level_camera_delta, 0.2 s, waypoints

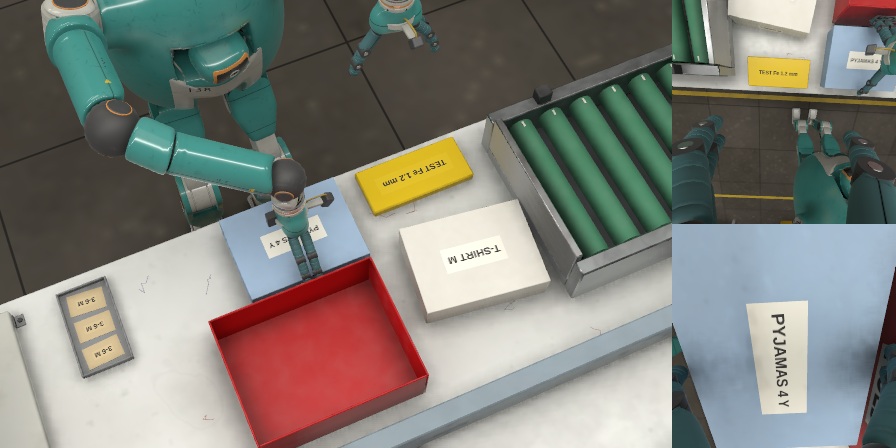R -118 1720 836, 0 100 0, 39 0 -92, 126, tips 0 -102 126, 12 102 129, -12 102 129. L 70 1426 1052, 0 100 0, -92 0 -39, 126, tips 0 75 145, 12 -74 147, -12 -74 147. Camera 1767, -2 89 45, 100 2 0

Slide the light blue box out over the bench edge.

R500505500500500500500t500500500i500501500m500501500
